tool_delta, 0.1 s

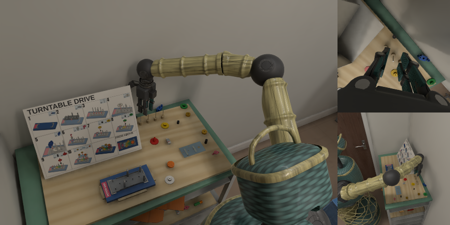R -35 952 956, 0 100 -1, 57 1 82, 31. Camera 1059, 6 71 70, 100 -8 0

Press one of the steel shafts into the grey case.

R501498503499501499500
